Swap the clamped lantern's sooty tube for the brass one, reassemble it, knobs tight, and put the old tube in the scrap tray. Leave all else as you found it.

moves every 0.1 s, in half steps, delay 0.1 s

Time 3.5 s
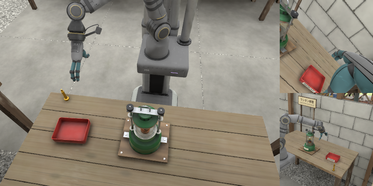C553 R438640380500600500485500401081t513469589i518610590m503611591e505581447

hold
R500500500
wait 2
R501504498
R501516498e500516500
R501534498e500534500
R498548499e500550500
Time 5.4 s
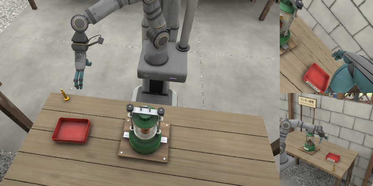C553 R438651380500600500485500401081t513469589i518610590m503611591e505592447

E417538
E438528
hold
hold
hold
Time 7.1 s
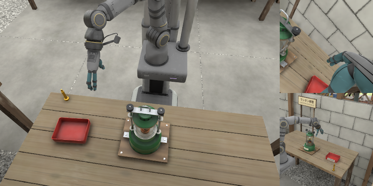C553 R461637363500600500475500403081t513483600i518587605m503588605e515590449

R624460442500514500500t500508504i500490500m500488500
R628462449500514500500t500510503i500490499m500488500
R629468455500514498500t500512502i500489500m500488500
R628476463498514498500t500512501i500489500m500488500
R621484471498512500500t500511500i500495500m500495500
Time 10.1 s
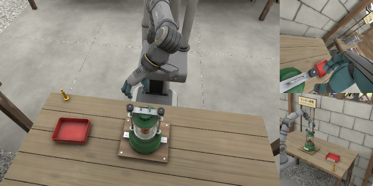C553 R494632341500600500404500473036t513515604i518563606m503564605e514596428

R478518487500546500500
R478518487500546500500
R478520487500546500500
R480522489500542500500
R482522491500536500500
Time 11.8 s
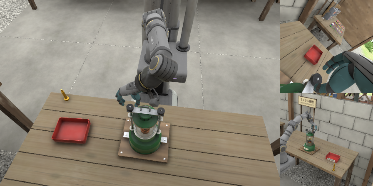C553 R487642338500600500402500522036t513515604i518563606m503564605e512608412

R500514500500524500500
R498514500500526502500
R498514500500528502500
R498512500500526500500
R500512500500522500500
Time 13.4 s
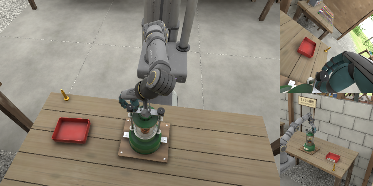C553 R487648338499600500411499546024t513522604i518557605m503559605e513615405

Rt500497500i500501500m500496500
Rt500507499i500495499m500499500
Rt501519495i499488497m500496499
Rt502522494i499486496m500494498
Rm500494497
Rt502521493i499485495m501492497
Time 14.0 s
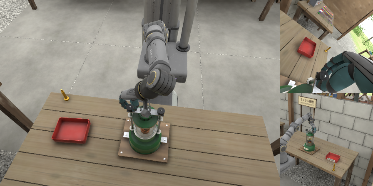C553 R487648337499600500411499546020t513523604i518555605m504556605e513615405

hold
Rt502522492
Ri499484495m500492497
Rt502523491i499484494
Rt503525490i499482493m500490496
R498498500500478500500t503528488i499480492
R498498500500438500500
R500498502500416500500
R501498504500434500500i499482493m501490496
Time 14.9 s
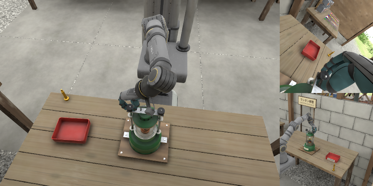C553 R487648337499600500402499521018t514524604i518553605m503555605e512607412

hold
hold
hold
hold
R498498500500474500500t500527489
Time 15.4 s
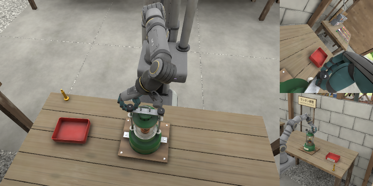C553 R488648337499600500400499507018t515524604i519554605m504555605e511604417

R498498500500446500500t500525490i498483494m500491497
R498498502500412500500i498484494e490454579
R498498502500388498500t500524491
R498498502502372500500i497485494
R498500502500366500500
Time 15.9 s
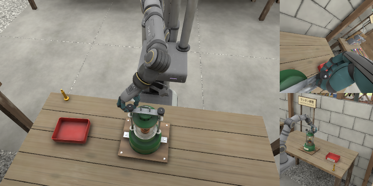C553 R488648337500600501415501448018t514524604i519553605m503555605e510596432

R498500502500366500500
R496500503498366500500
R496500503498366500500t499522492m501492497
R496500501498364500500e413524502
R496498501498364498500
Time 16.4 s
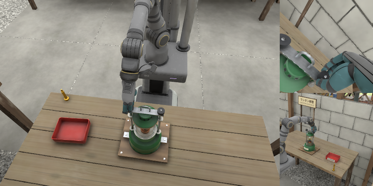C553 R488648338499600501496501400018t514524604i517554605m503555605e504594439

R494498501499364496500
R494498499499364496500
R494498499500364498500
R494498499498370498500
R495498497500380498500
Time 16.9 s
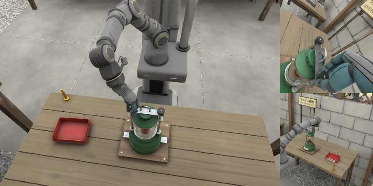C553 R488648338499600500581501442018t515523604i517554605m503555605e483611426

R495500497500406498500t497523491i500485495
R498500498502432498500t497518494i500489496m501495498
R498500498500460500500t498506499i500496499m500498500
R500500498500484500500t499499500i499500500m500501500
R500500498500514500500t499498500i499501500
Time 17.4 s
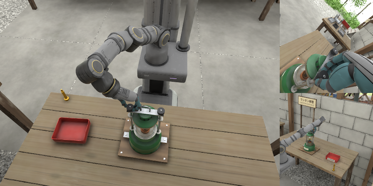C553 R488647338500600500599500485020t517522605i518555606m503555605e488625408

R498500498500540500500t498498500i499501500m500502500
R500498500500574500500t499498500i499502500m500503500
R500500500500604500500t499495500i500504500m500506500
R500500502500624498500t498495500i500505499m500504500
R500502502500634498500t498497500i501504500m500503500
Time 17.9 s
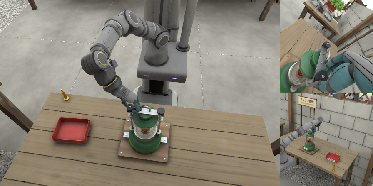C553 R488647338499600500577501437030t515517605i517560606m503561605e484610427

R500504500500638498500i500502500
R498504500498638500500t499501500
R498502500498636500500i500499500
R498498500498636500500
R498494498496636501500
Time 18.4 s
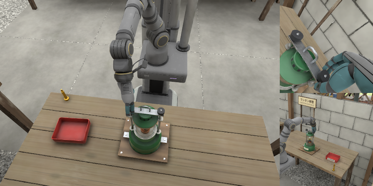C553 R488648338500600502488502401032t513517605i517562606m503562605e505594440

R497494496496636503500
R497494496496636503500
R497496494499638504500
R495496495499638504500e493540408
R497498496501638504500t499502500i500498500m500499500
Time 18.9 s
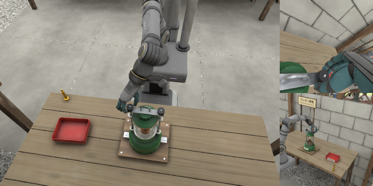C553 R488648338501600501415501447032t513517605i518561606m503562605e511594434

R498500498501634504500t499506500i500494500m500495500
R500500500501626504500
R500502502503604504500t500501500i500494500m500495500
R500502502502576502500i500496500m500495500
R500502502502546500500t501508498i500496499m500499499
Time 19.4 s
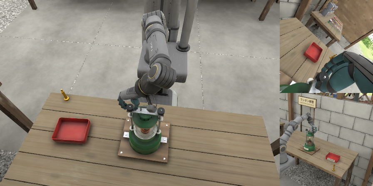C553 R487647337500600500407500538023t512520605i518555606m503556605e512612408

Rt502518495i500491497m500497498
R502500502500508500500t503525491i499485494m500494497
Rm500492497
Rt502523492i499484494
hold
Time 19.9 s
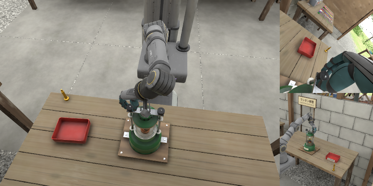C553 R487648337500600500412500547019t513523604i518554605m503555605e513615405

R500500502502492500500
R500500502502470500500t501523492
R500498502500440500500
R500498502500406500500
R500498502500382500500e484412614
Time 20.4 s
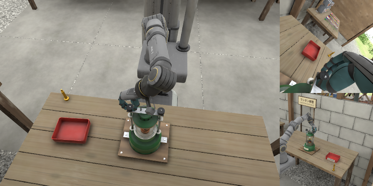C553 R487648337500600500402500520018t514523604i518553605m503555604e512607413

R500498502502368500500
R501500504502364500500
R501500504500362500500
R499500504500362500500
R499500504498362500500
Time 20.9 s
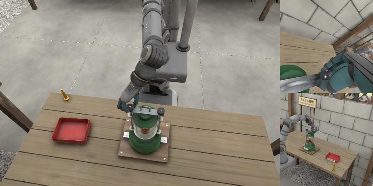C553 R488648337501600501428501431018t514524604i518553605m503555604e510594435

R496500503498362502500t499522492
R496500503498364500500e442510517
R496500501498364500500
R496498501498362498500
R496498501498360498500
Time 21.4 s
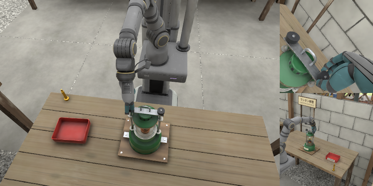C553 R488648338499600502518502402018t513524604i518553605m503555604e498597438

R496498499498360498500
R496498499498364498500
R496498499498370498500
R495500497498384498500
R495500497500410498500
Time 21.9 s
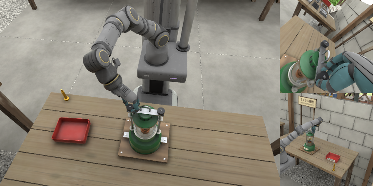C553 R488647338499600500591501459018t514523604i519554605m503555605e483616420

R498500498500438500500t498515496i499490497m501495499
R500500498500464500500t499504499i500497499m500499500
R500500498498488500500t499499500i500500499m500501500
R500500498498518500500t499498500i500501500m500501500
R500500498498542500500t499498500i500501500m500502500
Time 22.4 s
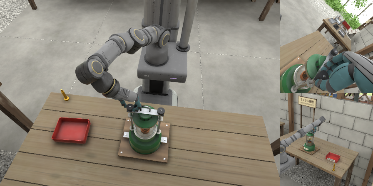C553 R488647338500600500598500482022t515521605i519556605m503556605e488624409

R500498500500576500500t499498500i499502500m500503500
R500500500500604500500t499495500i499505500m500506500e481404624
R500500502500624500500i499505500m500504500
R502502502498634500500t499497500
R500502500498636500500t499499500
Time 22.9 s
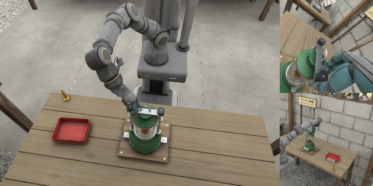C553 R488647338499600501562501421032t514517605i518562605m503562605e486605432

R498502498498638500500t499500500
R496500499498636500500m501500500
R498498498498636500500
R500496500496636501500
R500494498496636503500
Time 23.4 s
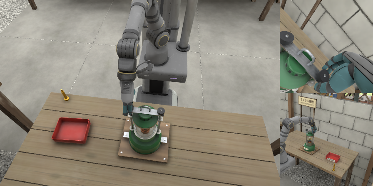C553 R488648338501600502467502406033t513516605i518562605m504562605e508593439

R499494496496636503500
R497496494499638504500
R495496497499638504500
R496498499501638504500t500503500i500498500m500499500e497560389
R498498500501632504500t500506500i500495500m500495500
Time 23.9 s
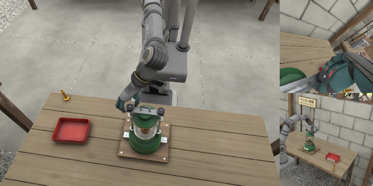C553 R487647337501600500403501476032t513517605i518562605m504562605e511599425

R500500500503624504500i500494500
R502502502503600504500t500501500i500494500m500495500
R502502502502574502500i500494500m500495500
R500502502502544502500t500503499i500499499m499500500
Rt501512497i499494498m500498499
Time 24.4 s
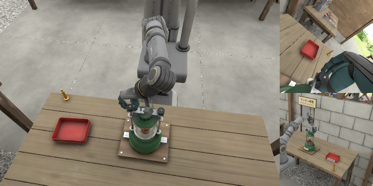C553 R487647337500600500410500544024t513520605i518555606m504556606e513614406

Rt502521494i499489496m500495498
R500500502500502500500i499488496
Rt502516496m500494498
Rt502517495
Rt502520494i499486496m500494498
R500500500500490500500t502523492i499484495m501493497
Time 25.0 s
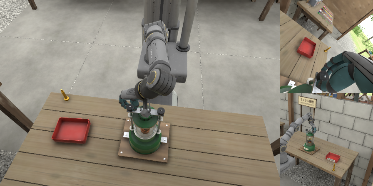C553 R487648337499600500412499547020t513522604i518555605m503555605e513616405

R500500500500468500500
R500498500500438500500
R498498500500406498500t502521493i498486495
R498498502500382498500t501516495i498490496m500495498e484412614
R500500502500370500500t502517495i498489496
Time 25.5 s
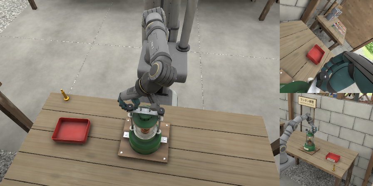C553 R487648337500600500400500510020t512523604i518554605m503555605e512607413

R500500502500364500500t502520494i499488496m500494498
R500500502500364500500t502523492i499486495
R500500502500364500500t501523492i499485495m501494498
R498500502500364500500
R498500502500364500500t500522492i499484494m501493497
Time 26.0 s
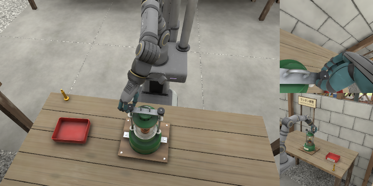C553 R488648338500600501446501416019t514524604i518555605m503556605e510593438

R496500501498364500500e435512514
R496500501498364498500
R496498501498364498500
R498498498499364496500
R498498498499362496500
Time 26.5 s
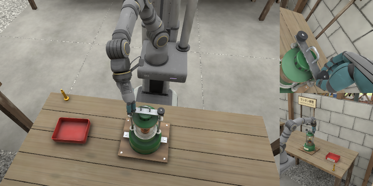C553 R488647338498600501540501408019t514523604i518555605m503555605e493600437

R496498499499366496500
R496498499500372498500
R496498499500388498500t499522492i499485495
R498500498502412498500
R498500500502440498500t498514496i499490497m501496499
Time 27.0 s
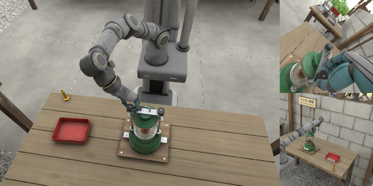C553 R488647338499600499596501472019t515523604i519555605m503555604e485620414

R500502500502466500500t499502500i499498500m500499500
R500500500502492500500t500499500i499500500m500501500
R500500500502520500500t499498500i500501500m500502500
R498500500502544500500t499499499i500501499
R498500502500576500500t499498500i500502500m500503500
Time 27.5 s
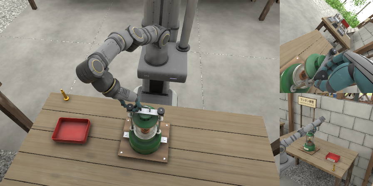C553 R488647338499600500598501479024t516520605i518557606m503556605e488624409

R500500502500604500500t499496500i500504500m500504500
R500502502500624498500t498497500i500505500m500504500e517394629
R502502502500634498500i500502500
R500504500500638498500
R500502500498638500500i499500500
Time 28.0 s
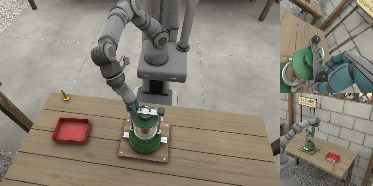C553 R488647338499600501545501411031t513517604i518561605m503561605e491601436

R498502498498636500500
R498498498496636501500
R498496498496636501500
R500494498496636501500
R497496496498636502500
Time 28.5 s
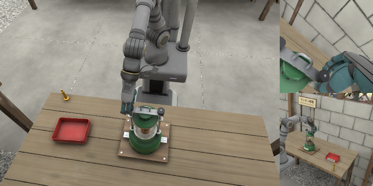C553 R488648338501600501449502414032t513517604i517562605m503561605e510593439

R495496495499638504500
R495498495499638504500
R497498496499638504500t500502500i500499500m500499500e495558389
R500500500501632504500t500505500i500495500m500496500
R500502500503624504500
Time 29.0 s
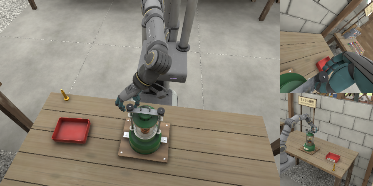C553 R487647337501600499401501486031t513518604i517561605m503561605e511598425

R500502502502600502500t499504500i500495500m500496500
R500502502502574502500t500499500i500495500m500496500
R500502502502544502500m500496500
Rt501504499i500498499m501500500
Rt501515497i500494498m501499499
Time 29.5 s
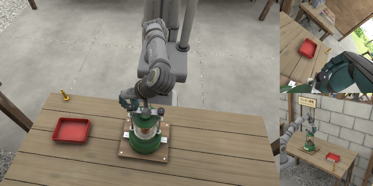C553 R487647338499600500411499546023t513519604i517555605m503555605e513615405

R500500500500502500500t502523494i500488496m501495498
Rt502524492i499485495m500493497
Rt503523492i499483494m500491497
R498500502500490500500t502517495i499487496m500494498
R498500502500468500500t503516495i500488496
R498498500500438498500
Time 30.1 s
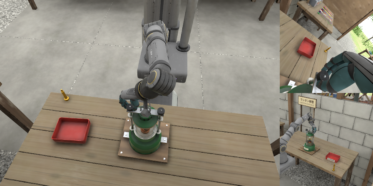C553 R487647337499600500410499544020t512522604i518555605m503555605e512613407

R498498500500406498500
R500498500500382500500
R500500500500370500500t502519494
R500500500500364500500t502521493i499487496m500495498
R500500500500364500500t502523492i499485495m500494498
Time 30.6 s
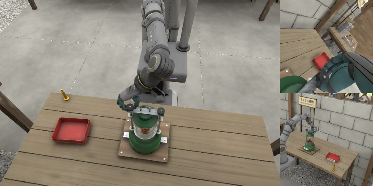C553 R488647338500600500404500471020t513522604i518554605m503554604e511597428

R500500502500364500500t502524492
R500500500500364500500e483484557
R500500500498364500500i498483494m501493498
R498500500498364500500
R498500500498364498500
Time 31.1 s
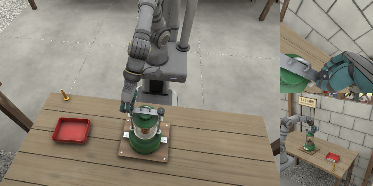C553 R488647338499600501472501404019t513523604i517555605m503555605e507593440

R498498500500364498500e383552476
R498498500499362496500
R498498500499362496500
R498498500499364496500
R498498498500372498500
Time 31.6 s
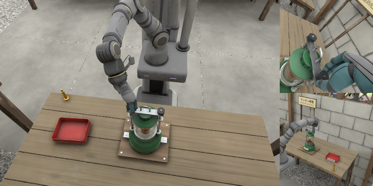C553 R488647338499600500566501425019t514523604i516555605m503554605e484608429

R498500500502388498500
R498500500502414500500
R498500502502442500500t499514496i501490497m500496498
R500500502502468500500t499502500i500498500m500499500
R500500502502492500500t499499500i500501500m500501500
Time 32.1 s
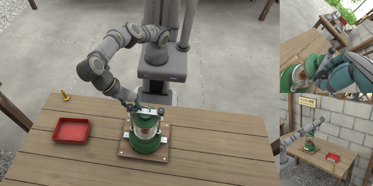C553 R488647338499600500599500483020t515523605i517556605m503554605e489626407

R500500500500520500500t499498500i499501500m500502500
R498500500500542500500t500498500i499502500m500503500
R500498502500572500500t500498500i499502500m500503500
R500498502500600500500t499496500i500505500m500505500
R502500502500622500500i501504500m500505500
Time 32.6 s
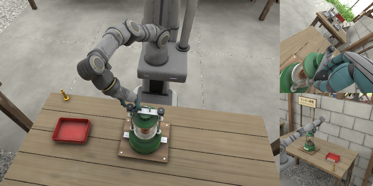C553 R488647338499600500594501466026t515519605i516558606m503557605e484619416

R500502502500634498500t498498500i501502500
R500504500498638498500
R498502498498638500500i501500500
R498500498498638500500
R498498498498636500500t500501500
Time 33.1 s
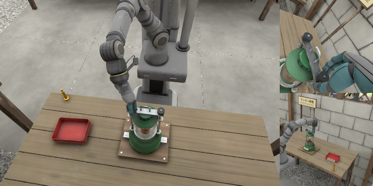C553 R488648338499600502518502402033t513516605i517562606m503562605e501595439

R498496498496636501500
R498494498496636503500
R497494496496636503500
R497496496499638504500
R495496497499638504500e493540408
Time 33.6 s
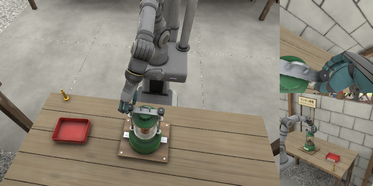C553 R488648338502600501427502431032t513517605i518562606m503562605e511595434

R497498496501638504500t500502500i500498500m500499500
R498498498501632504500t500506500i500494500m500495500
R500500500501626504500
R500500502503604504500t499506500i500494500m500495500
R500502502502578502500t500500499i500495500m500495500
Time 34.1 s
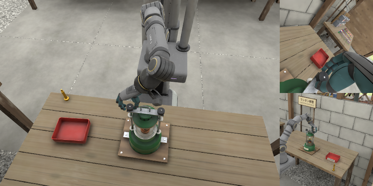C553 R487647337500600499402501520024t512520605i518557606m503558605e511609411

R500502502502546502500t501507498i500495498m500499499
Rt503517495i499490496m500497498
R500500502500508500500t504524492i499487495m500495497
Rt503519495i499490497m500496499
Ri499489497
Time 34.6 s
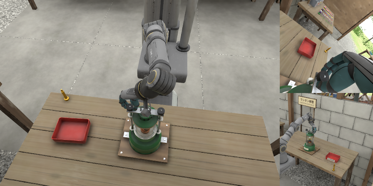C553 R487647337499600500411500546020t512522604i518555605m503555604e513615405

Rt503521494i499487496m501495499
R498500500502492500500t504524492i499484495m501494498
R498500500502468500500t504524491i499484494
R498500500500436500500
R498500500500400500500t503523492
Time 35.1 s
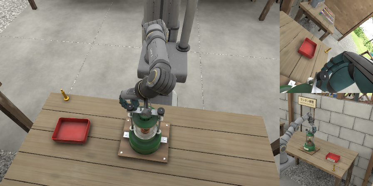C553 R488647337500600500409500542020t512523604i518555605m504555605e513614406

R498498500500376500500t502518495i499489497m500496499
R500498502502360500500t501520493i499488496m500495498
R501500504500354500500t502522492i499487495
R501500504500352500500t501524491i499485495m500494498e496456604
R499500504500354500500
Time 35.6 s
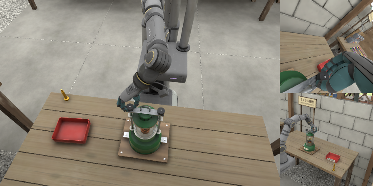C553 R488647337500600501414501448019t514523604i517554605m503555604e511595433

R498500502500358500500t500523492
R496500501498362500500t500522492i500484494
R496500501498362500500
R496500499498358498500e390540485
R496498499498354498500
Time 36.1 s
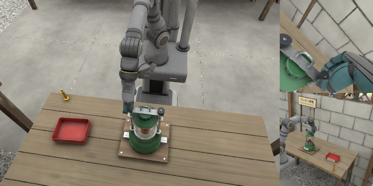C553 R488647338499600502500502400018t514524604i518554605m503556605e501596439

R496498499497354496500
R496498499497360496500
R496498499499370496500
R496500499500396498500
R498500498502426498500t499518494i499489496m501495498
